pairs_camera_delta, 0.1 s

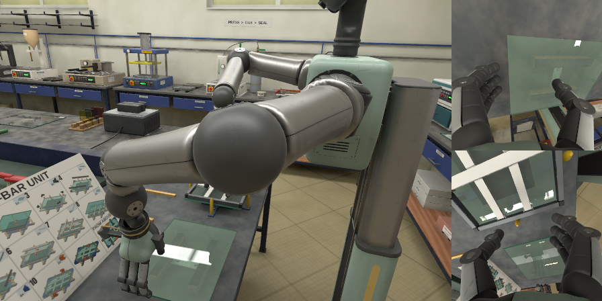R -25 129 992, -6 96 26, 87 18 -46, 82, tips 0 -50 145, 23 49 147, 0 49 147, -23 49 147. L -181 283 673, 4 82 58, 27 -56 78, 89, tips 0 54 145, 23 -52 147, 0 -53 147, -23 -52 147. Base. Camera 1456, 3 -93 -36

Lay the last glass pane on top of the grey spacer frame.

R: position x=-2 y=+9 z=-21 rotation rx=-0.5 ry=-16.2 rz=-3.8 grip=+9 thumb thumb_x=+0 thumb_y=-5 thumb_z=+0 index index_x=+0 index_y=+3 index_z=+0 middle middle_x=+0 middle_y=+4 middle_z=+0 ring ring_x=+0 ring_y=+3 ring_z=+0 | L: position x=+0 y=+0 z=+0 grip=+1 thumb thumb_x=+0 thumb_y=+0 thumb_z=+0 index index_x=+0 index_y=+0 index_z=+0 middle middle_x=+0 middle_y=+0 middle_z=+0 ring ring_x=+0 ring_y=+0 ring_z=+0 | base forward=+0 left=+0 turn_left=+0.0
